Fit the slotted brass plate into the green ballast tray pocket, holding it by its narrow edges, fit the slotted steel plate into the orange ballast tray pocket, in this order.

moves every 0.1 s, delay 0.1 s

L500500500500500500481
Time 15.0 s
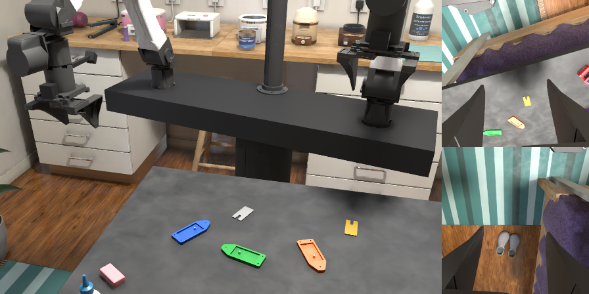C528 R421602470499600500591501458075 L573570438500600501590501457075

L498502497500503501500
L496504491501508503500
L493509481502518506500
L488515469503529510500
L485522458502540515500
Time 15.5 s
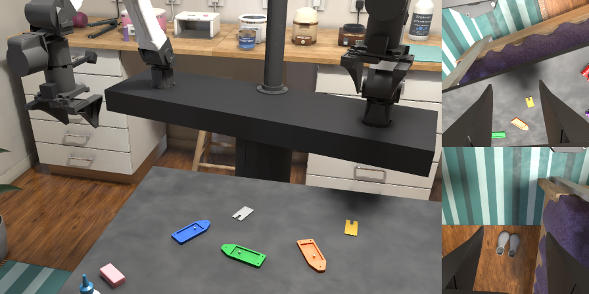C528 R421602470499600500591501458075 L572571436499600504587503451056

L482528450501548518500
L479534443499554522500
L476539438497557524500
L474543434494558526500
L472546433491558528500
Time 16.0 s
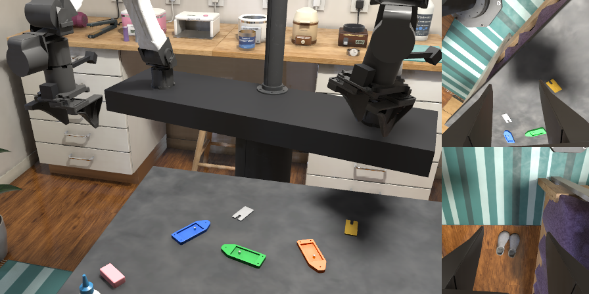C528 R421602470499600500591501458075 L567582420485598514551520416056

L472549434488557529500
L472551437486556530500
L474549446486549527500
L478544457487540523500
L482535470489528517500
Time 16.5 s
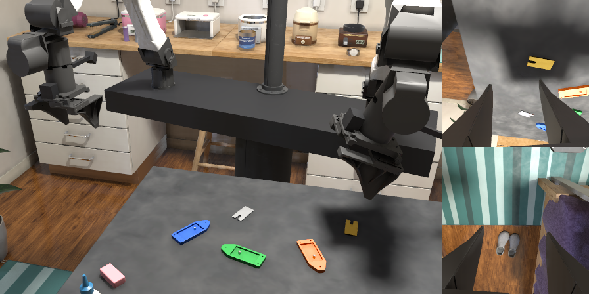C528 R421602470499600500591501458075 L560600400467592521490519402056

L488526481
L491518489
L495513493
L496509495497503503500
hold
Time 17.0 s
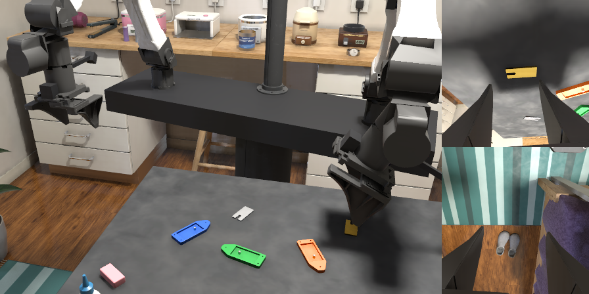C528 R421602470499600500591501458075 L557609395461589522470510405056

hold
hold
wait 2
L498502499
L497505498500500501500
L496509497500499501500
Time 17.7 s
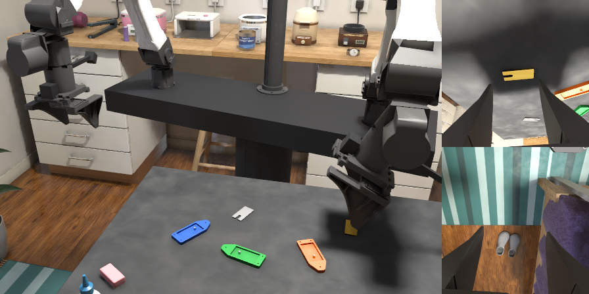C528 R421602470499600500591501458075 L557609394460589521470508405056

L496512496
L497513496
L497511497
L497509498
L498507499
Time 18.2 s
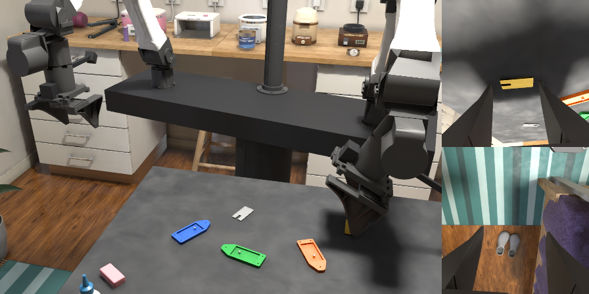C528 R421602470499600500591501458075 L556613394460589521470509405056

hold
hold
L498503499501499501500
hold
hold
L498502500500499501479
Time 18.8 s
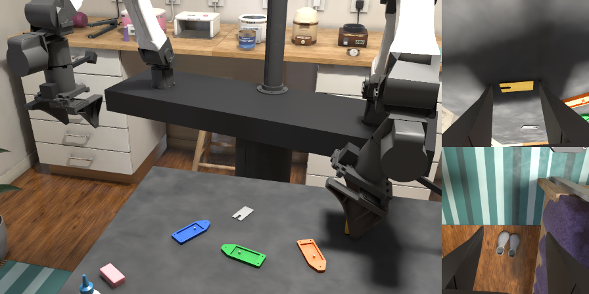C528 R421602470499600500591501458075 L556614393460589521470509405056

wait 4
L498503499500499501494
hold
hold
L498493498500498498500
L497484495500494495500
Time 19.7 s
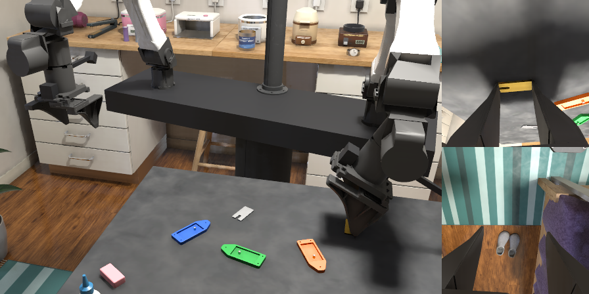C528 R421602470499600500591501458075 L556614393460589520470509405039

L491477488500485490500
L484476483501473485500
L474480478501461482500
L465486476500451482500
L458491477498444484500
